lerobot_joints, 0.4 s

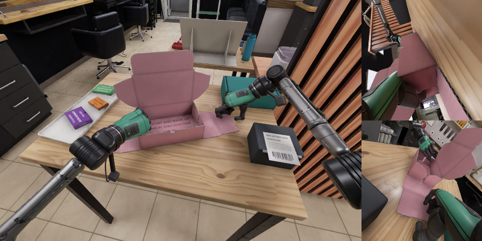R joints 60 34 -29 59 86 -89 -76, 596 -251 1, 1 10 -99, 14 99 10, 28, tips 16 17 107, 16 77 108, 6 43 74, -10 40 66, -21 39 59. L joints 25 36 -34 117 16 -31 -50, 582 86 49, 92 11 -36, -15 99 -8, 0, tips 13 -42 123, 16 -53 125, 6 -45 63, -10 -43 56, -22 -42 51. Torso joints 202. Base. Head -6 34. Camera 162 -10 433, 71 -9 -69, -10 -99 2
{"right_j1.pos": 59.8, "right_j2.pos": 34.1, "right_j3.pos": -28.5, "right_j4.pos": 59.3, "right_j5.pos": 85.5, "right_j6.pos": -89.2, "right_j7.pos": -75.8, "right_grip.pos": 30, "right_thumb_x.pos": 16.3, "right_thumb_y.pos": 16.9, "right_thumb_z.pos": 106.5, "right_index_x.pos": 16.2, "right_index_y.pos": 77.2, "right_index_z.pos": 107.7, "right_middle_x.pos": 6.1, "right_middle_y.pos": 43.4, "right_middle_z.pos": 74.0, "right_ring_x.pos": -9.9, "right_ring_y.pos": 40.4, "right_ring_z.pos": 66.0, "right_little_x.pos": -21.4, "right_little_y.pos": 39.0, "right_little_z.pos": 59.3, "left_j1.pos": 24.7, "left_j2.pos": 35.9, "left_j3.pos": -33.9, "left_j4.pos": 116.6, "left_j5.pos": 16.0, "left_j6.pos": -31.4, "left_j7.pos": -49.9, "left_grip.pos": 0, "left_thumb_x.pos": 13.5, "left_thumb_y.pos": -42.0, "left_thumb_z.pos": 123.1, "left_index_x.pos": 16.4, "left_index_y.pos": -53.1, "left_index_z.pos": 125.2, "left_middle_x.pos": 6.1, "left_middle_y.pos": -44.8, "left_middle_z.pos": 63.1, "left_ring_x.pos": -10.1, "left_ring_y.pos": -43.3, "left_ring_z.pos": 55.8, "left_little_x.pos": -21.9, "left_little_y.pos": -41.5, "left_little_z.pos": 51.2, "t1.pos": 201.8, "forward.pos": 0.0, "left.pos": 0.0, "turn_left.pos": 0.0, "pan.pos": -6.1, "tilt.pos": 34.0}

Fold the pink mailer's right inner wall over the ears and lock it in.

{"right_j1.pos": 59.2, "right_j2.pos": 33.2, "right_j3.pos": -28.8, "right_j4.pos": 60.1, "right_j5.pos": 84.9, "right_j6.pos": -88.2, "right_j7.pos": -74.9, "right_grip.pos": 30, "right_thumb_x.pos": 16.3, "right_thumb_y.pos": 16.9, "right_thumb_z.pos": 106.1, "right_index_x.pos": 15.8, "right_index_y.pos": 77.0, "right_index_z.pos": 107.8, "right_middle_x.pos": 6.3, "right_middle_y.pos": 43.9, "right_middle_z.pos": 73.7, "right_ring_x.pos": -10.0, "right_ring_y.pos": 40.5, "right_ring_z.pos": 65.5, "right_little_x.pos": -21.3, "right_little_y.pos": 39.2, "right_little_z.pos": 59.1, "left_j1.pos": 23.9, "left_j2.pos": 35.0, "left_j3.pos": -34.0, "left_j4.pos": 114.5, "left_j5.pos": 13.4, "left_j6.pos": -29.2, "left_j7.pos": -50.7, "left_grip.pos": 0, "left_thumb_x.pos": 19.5, "left_thumb_y.pos": -72.5, "left_thumb_z.pos": 106.9, "left_index_x.pos": 23.6, "left_index_y.pos": -21.2, "left_index_z.pos": 107.0, "left_middle_x.pos": 6.1, "left_middle_y.pos": -44.8, "left_middle_z.pos": 62.9, "left_ring_x.pos": -10.3, "left_ring_y.pos": -43.6, "left_ring_z.pos": 55.5, "left_little_x.pos": -21.2, "left_little_y.pos": -40.7, "left_little_z.pos": 52.1, "t1.pos": 201.3, "forward.pos": 0.0, "left.pos": 0.1, "turn_left.pos": 0.0, "pan.pos": -6.0, "tilt.pos": 34.0}
